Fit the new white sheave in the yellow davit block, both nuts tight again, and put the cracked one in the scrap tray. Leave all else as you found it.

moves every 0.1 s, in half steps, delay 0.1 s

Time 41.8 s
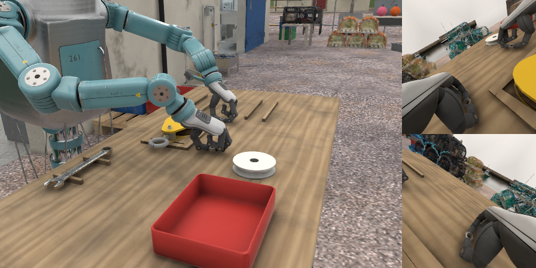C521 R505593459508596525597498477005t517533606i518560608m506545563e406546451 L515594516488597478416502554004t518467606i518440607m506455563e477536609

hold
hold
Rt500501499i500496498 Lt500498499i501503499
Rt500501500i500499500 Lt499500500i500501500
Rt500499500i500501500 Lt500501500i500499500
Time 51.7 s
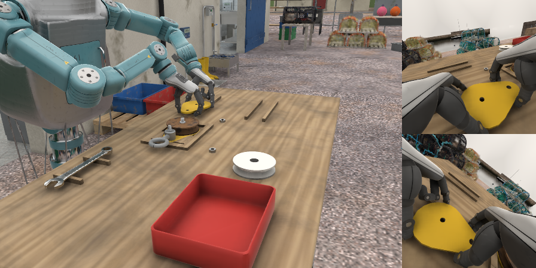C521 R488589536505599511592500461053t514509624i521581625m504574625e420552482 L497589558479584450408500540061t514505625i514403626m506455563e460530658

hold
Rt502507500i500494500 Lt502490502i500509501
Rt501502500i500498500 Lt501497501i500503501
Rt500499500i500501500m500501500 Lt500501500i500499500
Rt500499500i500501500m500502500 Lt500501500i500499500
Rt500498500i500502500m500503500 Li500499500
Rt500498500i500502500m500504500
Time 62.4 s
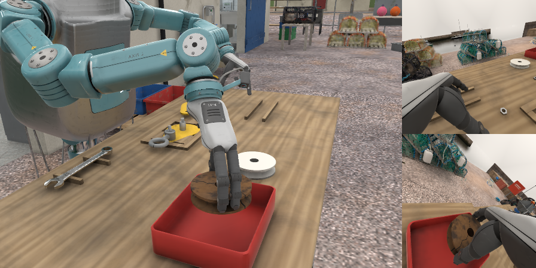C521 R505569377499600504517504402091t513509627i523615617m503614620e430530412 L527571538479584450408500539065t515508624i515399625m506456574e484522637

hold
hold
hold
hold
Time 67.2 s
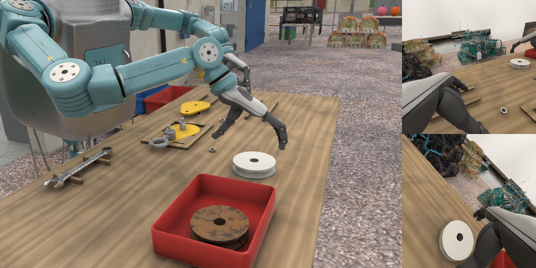C521 R525576433496600501596504473096t515469612i521623612m504624613e434538420 L527571538479584450408500539065t515508624i515399625m506456574e484522637

R502510499
R502522499
R500534500
R500538500
R503540500501500502500
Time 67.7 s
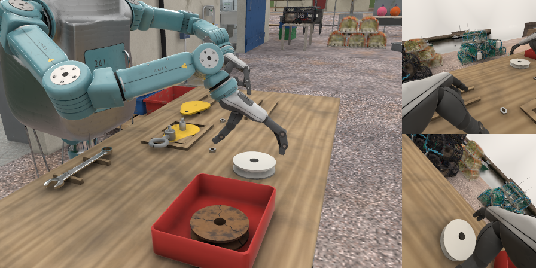C521 R525580433496600501596504472096t515469612i521623612m504624613e433540420 L527571538479584450408500539065t515508624i515399625m506456574e484522637

R503540500
R498530501
R496516501
R497506500
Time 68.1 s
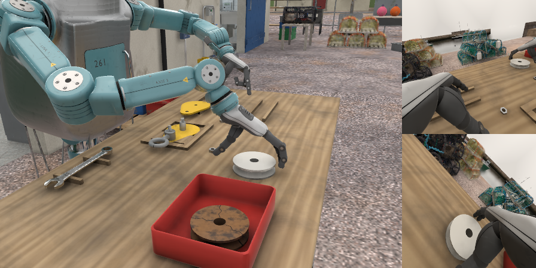C521 R525587433495600502596505472096t515469612i521623612m504624613e433543422 L527571538479584450408500539065t515508624i515399625m506456574e484522638

hold
hold
hold
Rt503503504i501497503m500497504
Rt504510507i502492504m500493503
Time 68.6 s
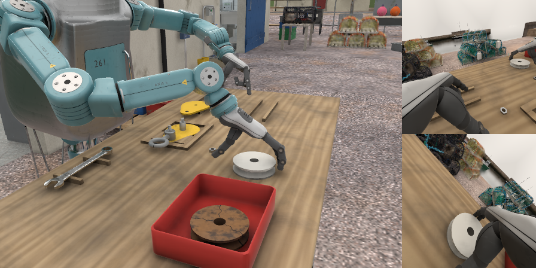C521 R525588433495600502596505472096t515469612i521623612m504624613e433544422 L527571538479584450408500539065t515508624i515399625m506456574e484522638

Rt504510507i502491504m500492503
Rt504511506i501491504m500491503
Rt504519508i500497503m500493503
Rt500517507i499497503m500493503
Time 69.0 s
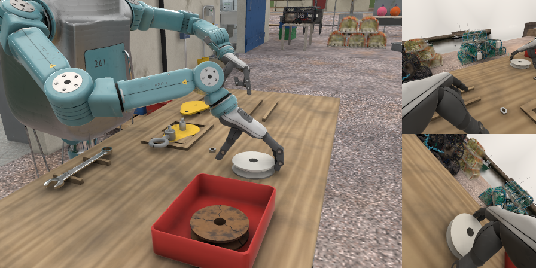C521 R525588433495600502596505472096t520479619i523615616m504616617e433544422 L527571538479584450408500539065t515508624i515399625m506456574e484522638

Rt496520505i499496502m500493502
Rt493521503i499493503m500493502
Rt496521502i500490503m500493502
Rt496519501i500490503m500494502
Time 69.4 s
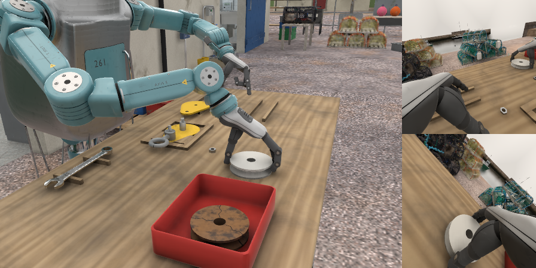C521 R525588433495600502596505472093t518501626i522611620m504608620e433544422 L527571538479584450408500539065t515508624i515399625m506456574e484522637

Rt495519500i501490503m500493502
Rt494520500i500491503
Ri500493503
R500494500t499519500i499492502
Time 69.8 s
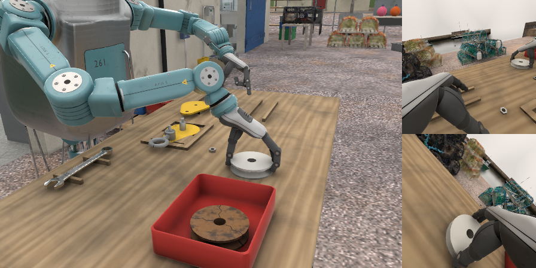C521 R525588433495600502596505472090t512504626i523610620m504608621e433544422 L527571538479584450408500539065t515508624i515399625m506456574e484522637

R502484499t504518501
R503464500
R501440502
R496426511500498500500e508468488
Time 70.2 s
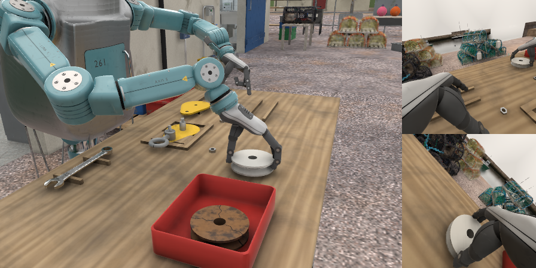C521 R525585433495600502596505472090t512505626i523611619m503608621e433542421 L527571538479584450408500539065t515508624i515399625m506456574e484522637

R491430530500496500500e508470491
R486450553500494500500
R480476573500492500500
R477494576500494500500
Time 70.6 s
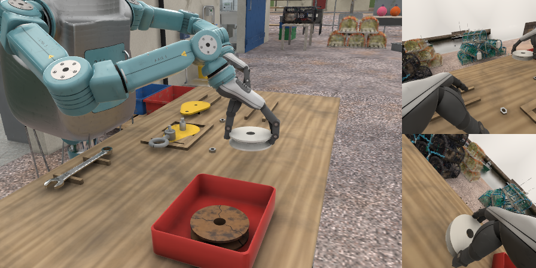C521 R523572439496600502597505475090t513505627i523611619m503608621e435537420 L527571538479584450408500539065t515508624i515399625m506456574e484522638

R481502565500494500500
R488500541
R494500521
hold
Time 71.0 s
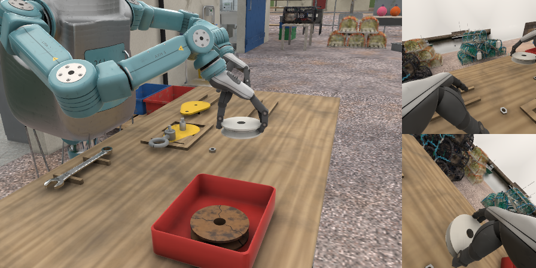C521 R520571452496600501598504479090t513505627i523611619m503608621e436539422 L527571538479584450408500539065t515508624i515399625m506456574e484522637

R500500500
hold
B499500500
B492503500
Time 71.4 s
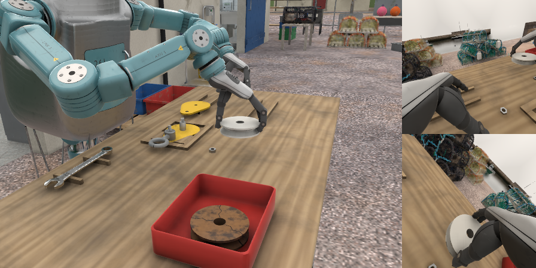C521 R519571453496600501598505479090t513505627i523611619m503608621e436540422 L527571538479584450408500539065t515508624i515399625m506456574e484522637

B478508499
B464513498
B454517498
B449519498
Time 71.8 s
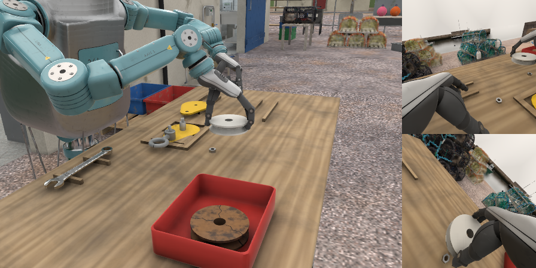C521 R510571460495600501598505478090t513505627i523611619m503608621e429540428 L518571545479584450408500539065t515508624i515399625m506456574e478522643

B450519498
B456516498
B467512498
B482507499
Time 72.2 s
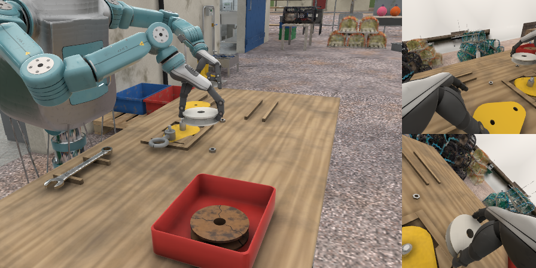C521 R493571475496600501597504478090t513505627i523611619m503608621e411540443 L502571560479584450408500540065t515508624i515399625m506456574e462522658

hold
hold
hold
hold
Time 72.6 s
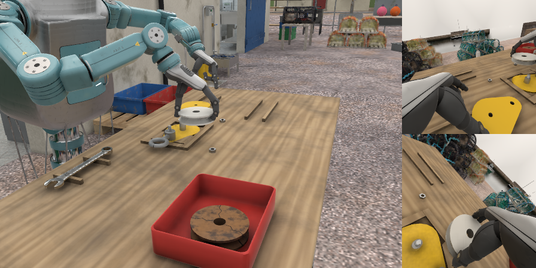C521 R492572476495600501597505478090t513505627i523611619m503608621e408540447 L500572561478584450408500540065t515508624i515399625m506456574e458522662

hold
hold
hold
R486498527
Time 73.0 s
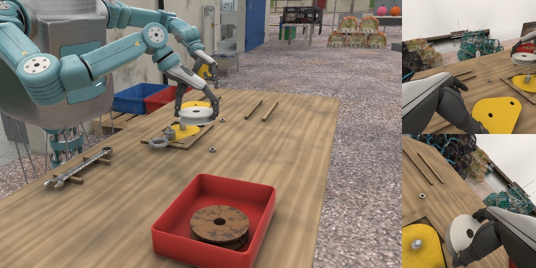C521 R492571476496600501597505478090t513505627i523611619m503608621e408540447 L500571561478584450408500540065t515508624i515399625m506456574e459522662

R470500557501500502500
R456500584504500502500
R453504593
R463520573
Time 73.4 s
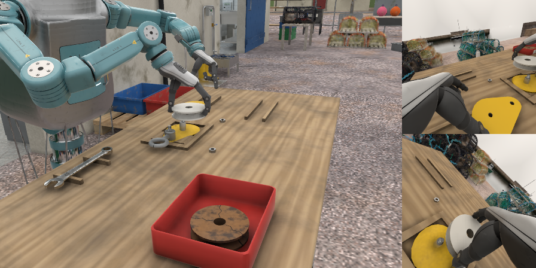C521 R485571489495600503597506478090t513505627i523611619m503608621e408542449 L500571561478584450408500540065t515508624i515399625m506456574e458522662

R476538546501498502500
R490544519
R497542505
R500538500
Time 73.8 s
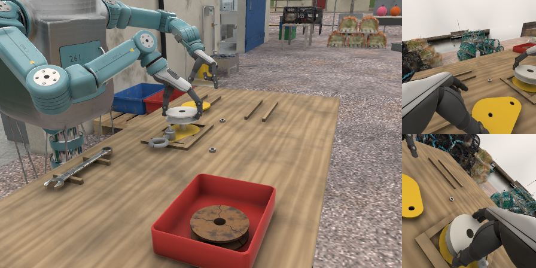C521 R481579497494600503597506478090t513505627i523611619m503608621e408547452 L500571561478584450408500540065t515508624i515399625m506456574e458522662

R499534498
R500526500
R500520500
hold
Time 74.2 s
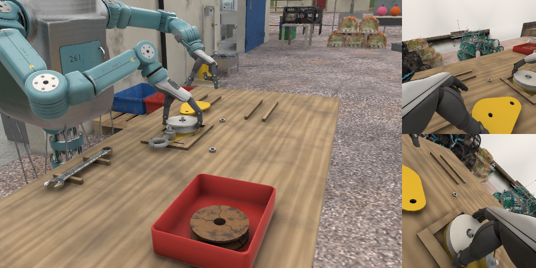C521 R481585497494600504597506479090t513505627i523611619m503608621e406550453 L500571561478584450408500540065t515508624i515399625m506456574e458522662

hold
hold
R500500500t502513501i499493502m500495501
Rt501504501i500498501m500498501
Rt500499500i500501500m500501500
